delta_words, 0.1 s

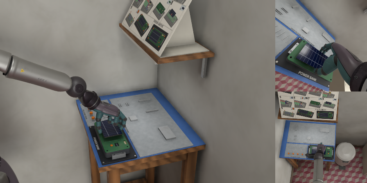R -104 711 1037, 6 100 -7, 94 -3 33, 68, tips 15 4 124, 24 87 125, 6 87 125, -10 42 56, -22 42 51. Base. Camera 771, 0 47 89, 100 0 0

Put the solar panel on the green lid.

R down 1 tipaway 0 close 15t500512500i499493500m500496500r500500501l500500500 B500500500
